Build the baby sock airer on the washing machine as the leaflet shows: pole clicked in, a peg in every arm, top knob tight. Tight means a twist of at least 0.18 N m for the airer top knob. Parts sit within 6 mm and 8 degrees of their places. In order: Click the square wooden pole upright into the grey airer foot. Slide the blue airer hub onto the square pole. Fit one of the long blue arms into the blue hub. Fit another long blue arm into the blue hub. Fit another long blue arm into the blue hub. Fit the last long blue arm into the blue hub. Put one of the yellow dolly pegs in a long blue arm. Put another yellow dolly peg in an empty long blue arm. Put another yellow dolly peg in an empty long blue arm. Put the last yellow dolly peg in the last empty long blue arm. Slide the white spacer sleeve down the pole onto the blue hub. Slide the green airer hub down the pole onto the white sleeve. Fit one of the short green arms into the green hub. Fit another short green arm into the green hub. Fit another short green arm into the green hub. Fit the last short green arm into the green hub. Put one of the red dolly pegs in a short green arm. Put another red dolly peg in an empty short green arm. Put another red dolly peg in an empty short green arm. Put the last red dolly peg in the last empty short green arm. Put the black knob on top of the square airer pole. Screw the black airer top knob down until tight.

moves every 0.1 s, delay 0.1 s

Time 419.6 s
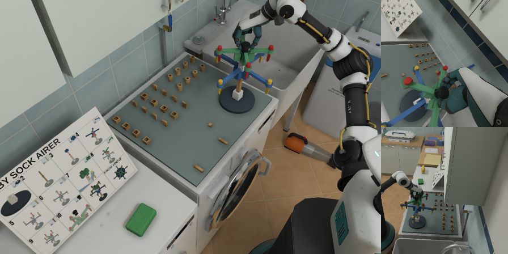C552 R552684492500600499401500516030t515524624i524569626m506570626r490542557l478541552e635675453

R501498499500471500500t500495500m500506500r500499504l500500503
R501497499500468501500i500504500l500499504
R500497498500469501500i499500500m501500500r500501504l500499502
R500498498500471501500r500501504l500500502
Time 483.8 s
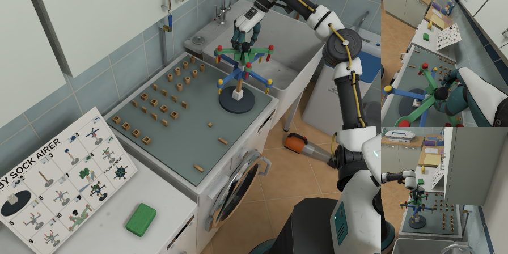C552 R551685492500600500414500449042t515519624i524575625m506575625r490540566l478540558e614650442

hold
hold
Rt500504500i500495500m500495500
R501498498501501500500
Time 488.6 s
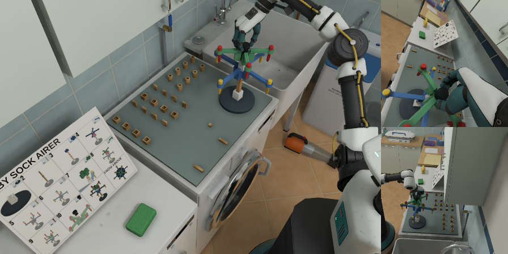C552 R551685492500600500410500457029t514523624i524567625m506566626r490540566l478539559e619651443

R503499498500530500500t502512497i499492498m500493497r500500497l501501497
R502500498501532500500t502513496i499490497m500491496r500500497l501501497
R501500498501533500500t503514496i499489497m500490496r500500497
R501499498501532500500t503515497r500500497l500500498
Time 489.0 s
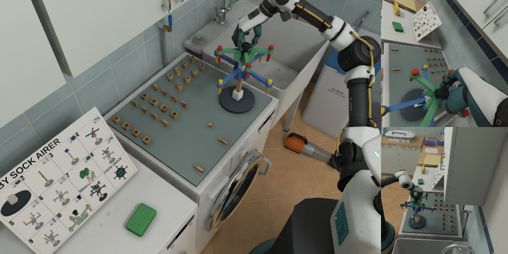C552 R552685492500600499400500494027t514526624i524567626m506568625r490540562l479540555e634664449

R500498498500522500500r500500497l500500498
Rl500500498
R502498498t504514497i498492498m499492498r500501498l500501498
Rt504512497i498493498m499494498
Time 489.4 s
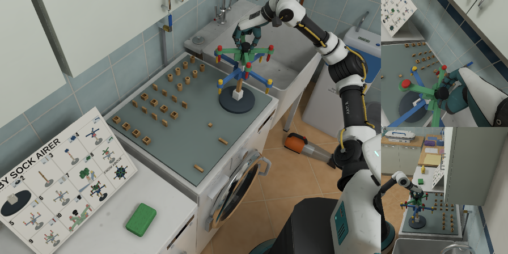C552 R551685492499600500403500524026t513525624i524565626m506566625r491540558l479540553e634680454

Rm500493498l500501499
Rt502506499i500496499m500496499
R502498498500498500500t499500500i501500500m501500500r500499501l500499501
R502498498500493500500t499498500i500502500m500502500
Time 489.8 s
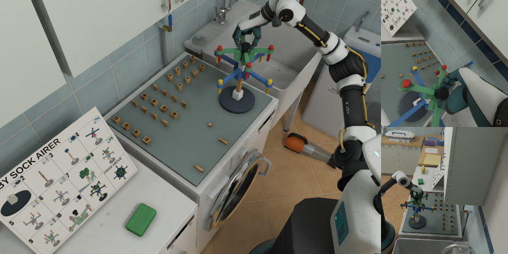C552 R551685492500600500403500524027t514524624i524566626m506567626r491541557l479541551e634680454

R502499498500489500500t499496500i500504500m500504500
R502499498500482499500t500493500i500509500m500507500r500500502l500500502
R501499499500474500500t501496500i500508499m500507499r500500503l501499502
R501497499500469500500i499504499r500500503l501499505
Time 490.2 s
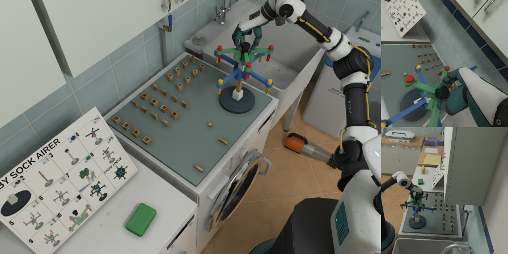C552 R552685491501600499400501509037t513520624i524571626m506572626r491540559l478540553e636672452

R500498499500468501500
R499497499500469501500i500499500m500499500r499501504l500500502
R499498498500471501500l500500502
R499497497501479501500r500501503
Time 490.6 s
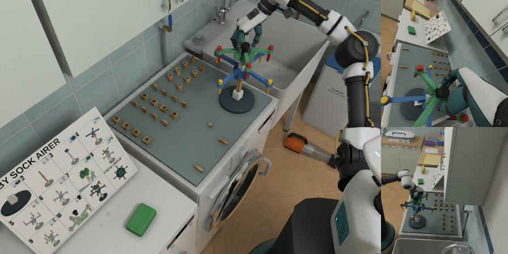C552 R552685492501600499406501467043t514518624i524575625m506576625r490540563l479539557e624653445

R500498497501489501500r500500502
R502498497500497501500l500500501
hold
Rt501501500
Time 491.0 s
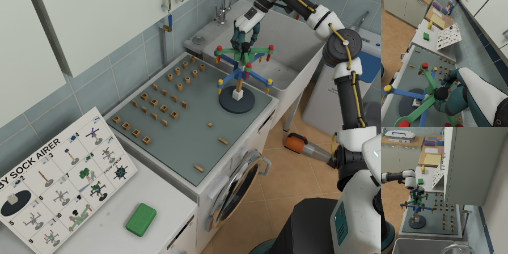C552 R551685492500600500414500449042t514518624i524575625m506575625r490540566l479539559e614650442

Rt501505500i500496500m500496500
R501499498500501500500
R502498498500502500500t500505500i500496500m500496500
R503498498500502500500t500504500i500496500m500496500
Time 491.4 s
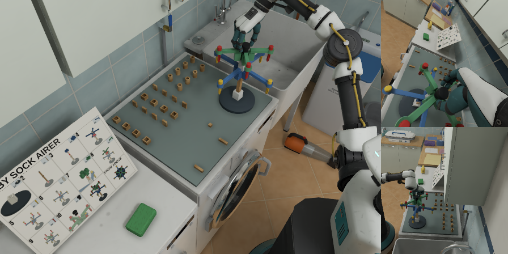C552 R551685492500600500414500450035t515522624i524572625m506572625r490540566l479539560e614650442

R502498497500502500500t500504500i500496500m500496500
R501499497500502500500t500504500i500496500m500496500
R501499497500503500500t500501500i499500500m500501500
R502499498500505500500t501508498i499498499m500498499r500500499l500501499
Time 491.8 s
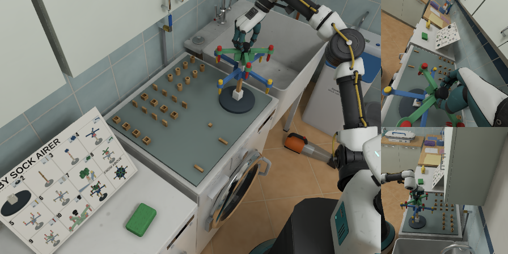C552 R551685492500600500412500452029t515524625i524568625m506568625r490540566l479539560e616650443

R502499498500509500500t502514496i499495499m500495498r500500497l501500498
R503499498500518500500t502518495i499492498m500492497l501500497
R502499498500526500500t502516496r500500497l501501497
R502499498500530500500i499491498m500491497r500500497l501500497
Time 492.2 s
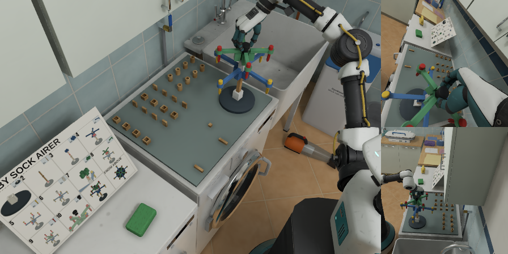C552 R552685492501600499406500465027t514527624i524568625m506568625r490540564l479539557e624653445

R501499498500532500500r500500497l500500498
R501499498501534500500t503515496r500500497l500500498
R500499498501531500500
R500498498500519500500r500501497l500501498
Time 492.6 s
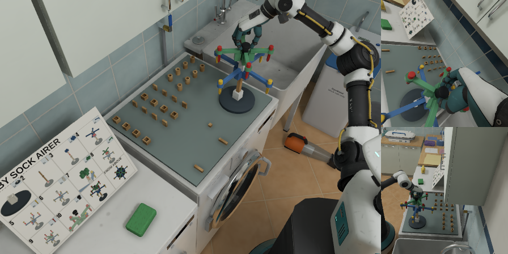C552 R552685492500600499400500507027t514527624i524568625m507568625r490540560l479539554e636671452

R501498498500508499500
hold
Rt503516496i499493498m499492498r500501499l500501499
hold
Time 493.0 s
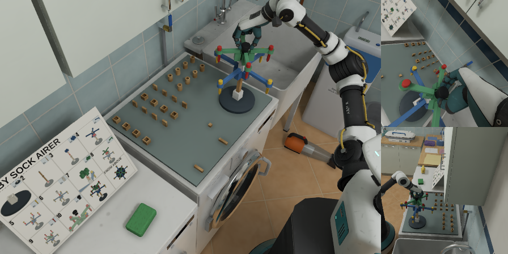C552 R551685492500600500403500525027t514526624i524567625m507568625r490541557l479540552e634680454

hold
Rr499501499l500501499
R501498499
hold
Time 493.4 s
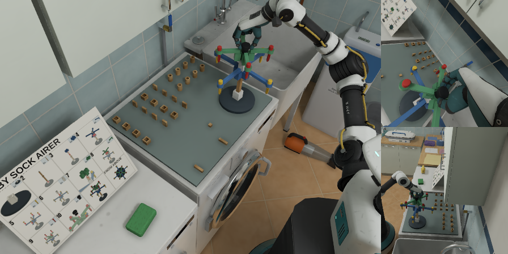C552 R552685492500600500403500525027t514526624i524568625m506568625r490542557l478542551e634680454

hold
R501498498500498500500t503515496m500493497r500501500
R501498498500495500500t501507499i500497500m500497499
R501498498500491500500t500499500i500501500m500501500r500499500
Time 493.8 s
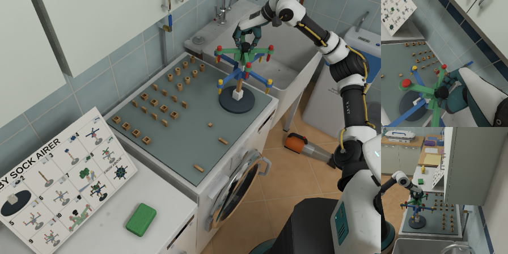C552 R551685492500600500403500524027t515526624i524568625m506567625r490542556l478542551e634679454

R501498498500486500500t499497500i500502500m500503500r500499500
R502499499500479500500t499496500i500504500m500504500
R502499499500472500500t500494500i500506500m500506500r500499502l500499501
R501498499500468501500m500506500r500499506l501498505
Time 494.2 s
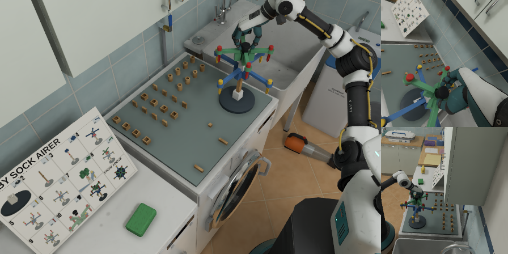C552 R552685492501600499400501504033t515523624i524571625m506571625r490542556l478542551e636668451

R500497498500469501500m500503500r500499506l500499504
R499497498500470501500t500499500i499500500l501498504
R499497497500474501500i500499500m500499500r500500502l501498503
R499498497500484501500r500500502l501499504
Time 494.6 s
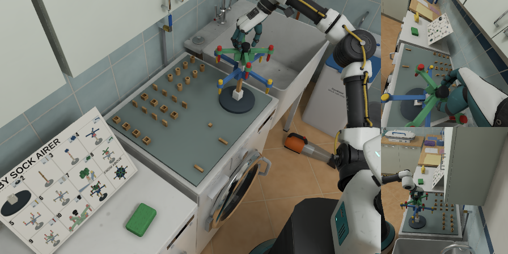C552 R552685492501600500407501463042t515519624i524575625m506576625r490541562l478540555e622652444

R501498497500493501500r500500502l500500502
Rr500500502l500500501
Rr500500502l500500501
hold
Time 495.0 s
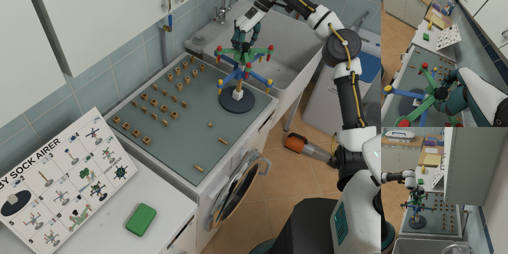C552 R551684492500600500414500449041t515518624i524574625m506575625r490540565l479539559e613650442

hold
hold
R501500497
hold
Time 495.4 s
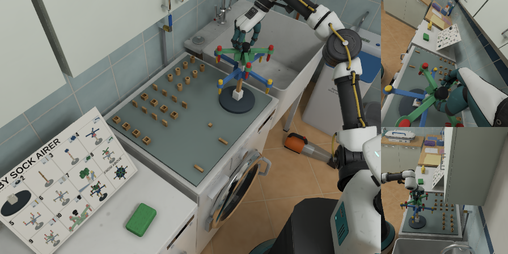C552 R551685492500600500414500449041t515518624i524574625m506575625r490540566l478539560e613650442

hold
hold
R502498498500501500500t500505500i500495500m500495500
hold
R502499497501502500500t500505500i500495500m500495500
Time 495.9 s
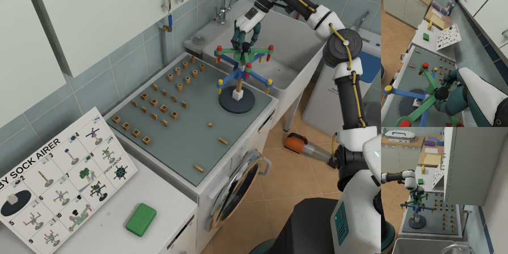C552 R551685492500600500414500450039t515520624i524573625m506574625r490540566l478539560e614650442

R501499497501502500500t500504500i500495500m500495500
R502498497500502500500t500504500i500495500m500495500
R501498498500503500500t500499500i499500500m500495500
R501499498500504500500t501506499i499497499m500498499r500500499
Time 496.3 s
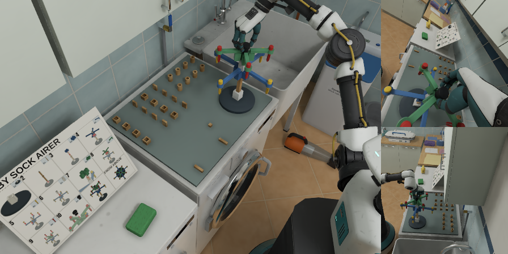C552 R551685492500600500412500452029t515524625i524568626m506568626r490540566l478539560e616650443

R502499498500507500500t501513497i499494498m500496498r500500497l501501498
R503499498500517500500t502516496i499493498m500495497
R503499498500526500500r500500497l501500497
R502499498500530500500t503516496i499491498m500492497r500500497l501500497
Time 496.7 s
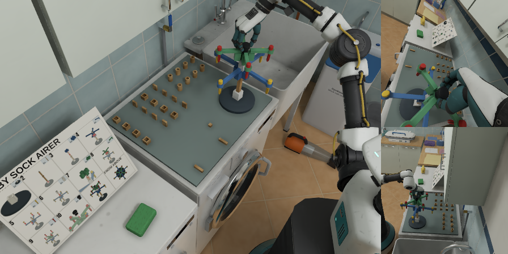C552 R551685492501600500407501463027t514525624i524567625m506567625r490541564l479540558e623652444

R502499498500531500500t503516496i499490498m500491497
R501499498501532500500r500500497l500500498
R500498498501532500500l500500498
R500498498501522500500r500501497l500500498
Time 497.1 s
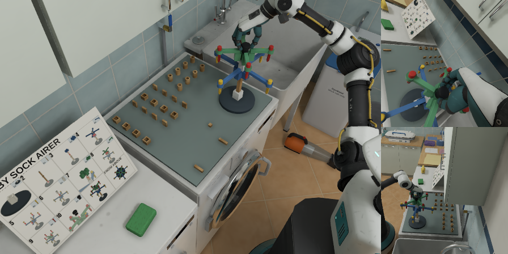C552 R552685492500600499400500505027t514526624i524567625m506568625r490540560l479540555e636670451

hold
R502498498500502499500t504516496r500501498l500501498
hold
hold
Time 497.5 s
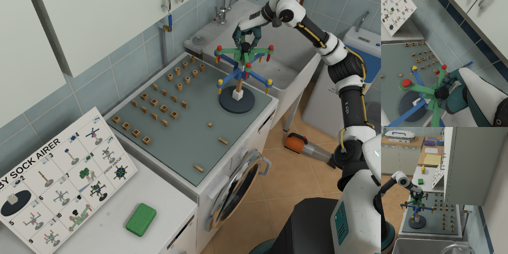C552 R551685492500600500403500524026t514526624i524567625m506567625r490541558l479540552e634681454

Rr499501499l500501499
R501498498500499500500t502508498i499495499m500496499r500501500
R501498498500497500500t499500500i500499500m500499500r500500501l500500501
R501498498500494500500t500498500i500502500m500502500r500499501l500499501
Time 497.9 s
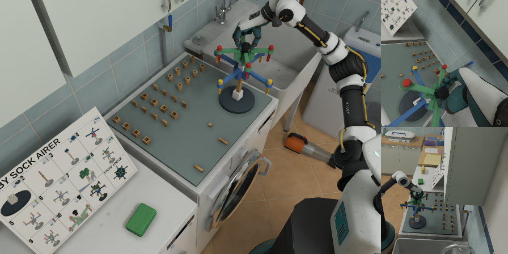C552 R551685492500600500403500524027t514525624i524567626m507567625r490542556l478541551e634680454

R501499498500489500500t500496500i500504500m500504500
R502499498500482500500t501494500i500508500m500507500r500499502l500500501
R502499499500475500500m500506500r500500504l501499504
R502498499500470500500t501498500i500503500m500503500r500499503l501499503
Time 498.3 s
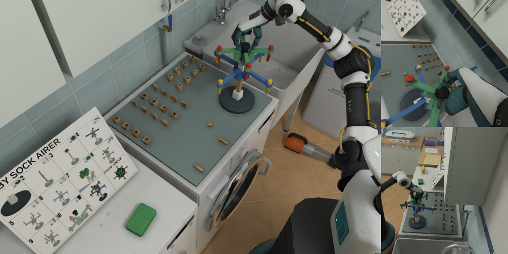C552 R552685491501600500400501509036t514521624i524572626m507572625r490541558l478540552e636672452

R500497499500468500500r500500502l501498503
R499497498500468501500r500500502l501499503
R499497497500471501500r500500502l500500502
R500498497500479501500r500500502l500500502
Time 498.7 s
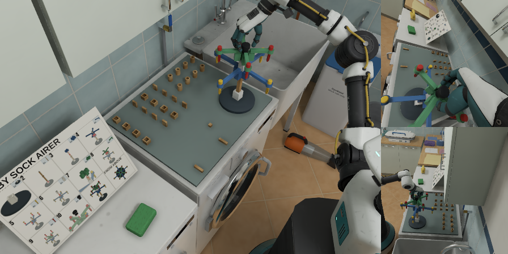C552 R552685492502600500406501467041t515519624i524575626m507575625r490541562l479538557e624653445

R500498497500489501500r500500502
Rr500500502l500500502
Rr500500502
hold
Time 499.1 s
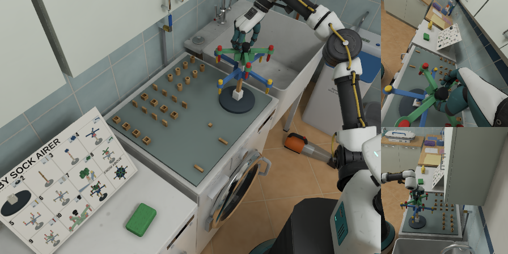C552 R551685492500600500414500449041t515519624i524575626m506575625r490540565l479538559e614650442

hold
R501499498500501500500t500502500i499496500m500498500
R501499499500502500500t500505500i499494500m500495500
Ri500494500m500495500
